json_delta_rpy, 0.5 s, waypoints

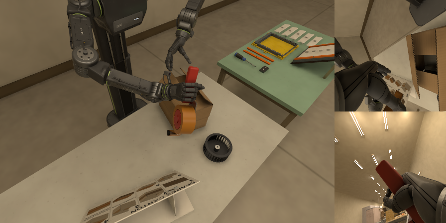R 736 -148 447, 75 66 6, 40 -53 74, 0, tips 15 31 101, 18 38 95, 4 24 68, -7 21 67, -15 27 74. L 532 -31 369, 73 -28 -63, 61 68 41, 81, tips 13 8 104, 18 -85 106, 3 -87 105, -10 -87 102, -23 -85 87. Base. Camera 963 -576 893, -42 46 -78, 71 70 4

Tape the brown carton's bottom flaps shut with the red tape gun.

{"right": {"position": {"x": 67.6, "y": 104.9, "z": 45.3}, "rotation": {"roll": 26.0, "pitch": 14.9, "yaw": 15.1}, "thumb": {"thumb_x": -0.3, "thumb_y": 17.8, "thumb_z": -6.9}, "index": {"index_x": -0.5, "index_y": -8.8, "index_z": -5.2}, "middle": {"middle_x": 0.0, "middle_y": 0.9, "middle_z": -4.3}, "ring": {"ring_x": -0.1, "ring_y": 0.2, "ring_z": -2.1}, "little": {"little_x": 3.0, "little_y": 0.4, "little_z": -0.8}}, "left": {"position": {"x": -8.6, "y": 45.3, "z": -62.5}, "rotation": {"roll": -2.8, "pitch": 31.5, "yaw": 25.7}, "thumb": {"thumb_x": -0.1, "thumb_y": 0.0, "thumb_z": 0.0}, "index": {"index_x": 0.1, "index_y": -1.8, "index_z": -0.6}, "middle": {"middle_x": 0.0, "middle_y": 0.2, "middle_z": 0.0}, "little": {"little_x": -0.4, "little_y": -0.9, "little_z": -0.2}}, "base": {"forward": 0.0, "left": 0.3, "turn_left": 0.0}}
